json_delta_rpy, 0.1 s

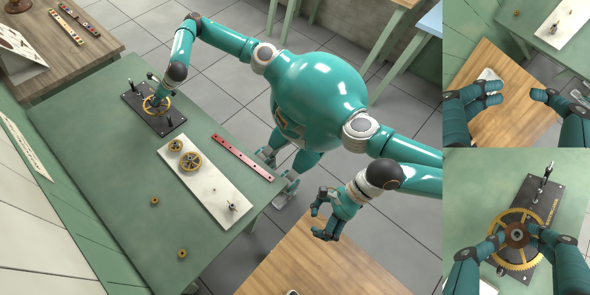R 516 -423 122, 31 -46 -83, -83 -56 -1, 31, tips 0 -24 145, 12 24 146, -12 24 146. L 433 339 232, 53 -8 -84, -67 -66 -35, 38, tips 0 28 130, 12 -27 130, -12 -27 130. Base. Camera 744 322 956, -31 -40 -86, -79 62 0

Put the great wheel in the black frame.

{"right": {"position": {"x": 0.5, "y": -0.1, "z": -1.1}, "grip": 0.13}}
